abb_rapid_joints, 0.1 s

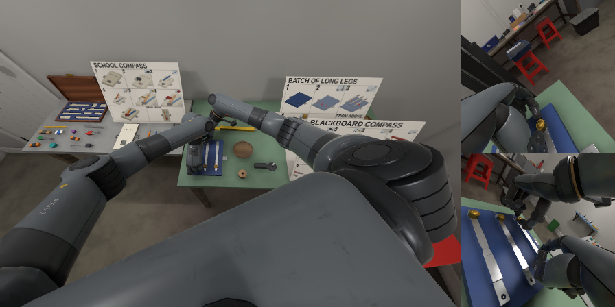R joints 39 27 -41 62 91 -69 -82, 565 -88 21, -2 14 -99, -14 98 14, 0, tips 35 77 94, 30 110 121, 6 40 65, -13 38 59. L joints 60 11 -80 64 89 -100 -139, 447 8 26, 0 0 -100, 91 -41 0, 8, tips 17 -29 107, 25 -64 109, 6 -43 74, -13 -40 66. Torso joints 739. Base. Head -24 61. Camera 109 -27 695, 44 -19 -88, -40 -92 0
T_ROB_R: MoveAbsJ [39.0,27.1,-41.0,62.5,91.4,-69.3,-81.9], vmax, fine, tool0;
T_ROB_R: g_MoveTo 0.0;
T_ROB_R: Set_thumb [35.0,77.2,94.1];
T_ROB_R: Set_index [29.5,109.8,120.6];
T_ROB_R: Set_middle [5.6,40.2,64.9];
T_ROB_R: Set_ring [-13.0,37.8,59.5];
T_ROB_L: MoveAbsJ [59.9,11.3,-80.2,64.3,88.6,-99.8,-139.1], vmax, fine, tool0;
T_ROB_L: g_MoveTo 8.4;
T_ROB_L: Set_thumb [16.8,-28.7,107.2];
T_ROB_L: Set_index [25.5,-63.6,109.3];
T_ROB_L: Set_middle [5.6,-43.5,74.0];
T_ROB_L: Set_ring [-13.1,-40.4,66.1];
Set_torso [739.2];
Set_base [0.0,0.0,0.0];
Set_head [-23.7,61.5];

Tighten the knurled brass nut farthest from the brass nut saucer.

T_ROB_R: MoveAbsJ [39.0,27.1,-41.3,62.4,91.1,-69.1,-81.7], vmax, fine, tool0;
T_ROB_R: Set_thumb [35.0,77.0,94.3];
T_ROB_R: Set_index [29.5,107.6,121.6];
T_ROB_R: Set_middle [5.6,39.6,65.0];
T_ROB_R: Set_ring [-12.8,37.8,59.4];
T_ROB_L: MoveAbsJ [55.7,15.8,-72.6,66.0,92.0,-94.0,-121.1], vmax, fine, tool0;
T_ROB_L: g_MoveTo 8.3;
T_ROB_L: Set_thumb [16.9,-28.9,107.3];
T_ROB_L: Set_index [25.5,-63.5,109.3];
T_ROB_L: Set_middle [5.6,-43.5,74.9];
T_ROB_L: Set_ring [-13.2,-40.5,66.1];
